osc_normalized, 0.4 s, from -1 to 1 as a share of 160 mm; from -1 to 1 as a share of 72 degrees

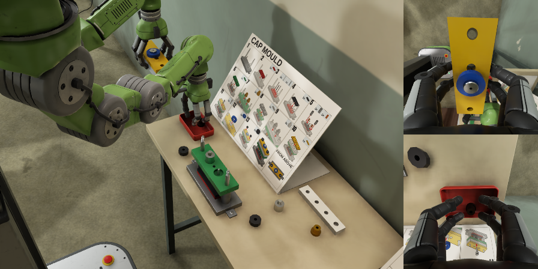R 525 121 47, 0 0 -100, 3 100 0, 28, tips 18 -22 146, 18 22 147, -18 22 146, -18 -22 147. L 462 294 183, 0 0 -100, 100 -3 0, 49, tips 18 33 146, 18 -32 146, -18 -32 146, -18 33 146. Base. Camera 35 -767 920, 37 63 -68, 87 -48 2

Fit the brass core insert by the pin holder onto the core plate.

[0.050, -0.386, 0.318, -0.001, 0.000, 0.019, 0.50, 0.000, -0.013, 0.000, 0.000, 0.014, 0.000, 0.000, 0.017, 0.000, 0.000, -0.009, 0.001, 0.000, 0.000, 0.000, 0.000, 0.000, 0.000, 0.46, 0.000, 0.000, 0.000, 0.000, 0.000, 0.000, 0.000, 0.000, 0.000, 0.000, 0.000, 0.000, 0.000, 0.000, 0.000]
